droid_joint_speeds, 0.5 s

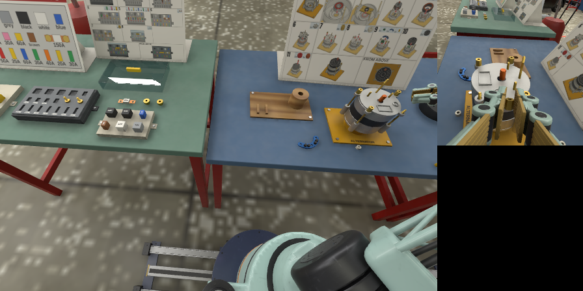R joints 57 46 94 42 90 28, 568 -415 986, 25 84 -47, 96 -28 2, 13. Torso joints 28. Base. Camera 49 214 1443, 53 3 -85, 7 -100 0

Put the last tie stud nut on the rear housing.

[0.21, 0.15, 0.39, 0.41, 0.27, -0.31, 1.00, 0.000, 0.000, 0.000, 0.000]
